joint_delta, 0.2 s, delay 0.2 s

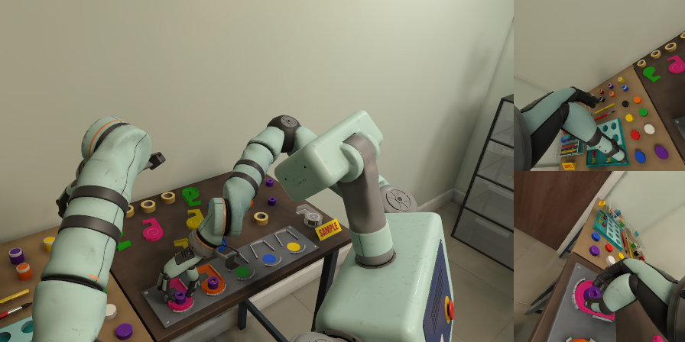R joints 130 41 -92 114 87 -63 86, 488 89 33, 0 0 -100, 71 71 0, 21, tips 13 21 104, 18 54 106, 4 54 105. L joints 123 75 -56 102 126 -121 96, 576 204 254, 0 0 -100, -100 0 0, 81, tips 13 10 103, 18 -89 104, 3 -90 105. Torso joints 76. Base. Camera 88 579 689, 38 -78 -49, -88 -47 6

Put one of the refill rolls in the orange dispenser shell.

R502502501501504499499509t500497500i500506500m500506500 B500500500
